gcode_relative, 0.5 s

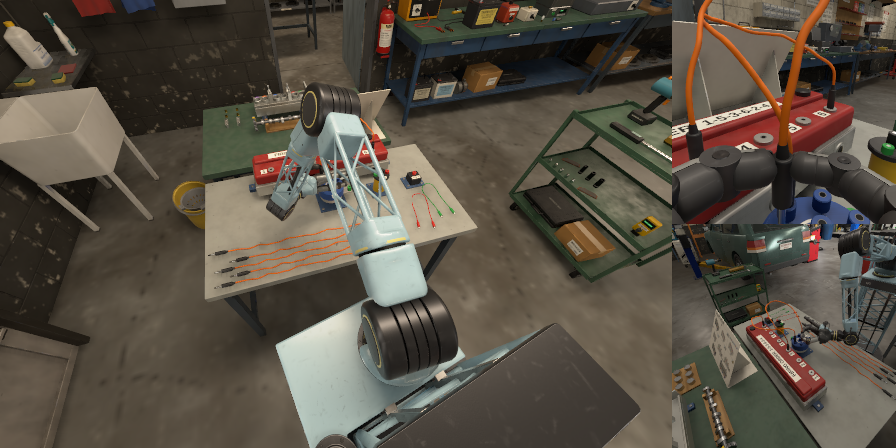R 810 -166 203, 52 -85 -4, -86 -52 0, 7, tips 0 -17 156, 30 126 156, 0 14 159, -30 124 157. Base. Camera 6 170 974, 53 -27 -81, -45 -89 0

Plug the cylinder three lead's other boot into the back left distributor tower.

G91 G1 X1.0 Y-0.4 Z-5.8 A1.6 B-0.2 C0.0 S0.0
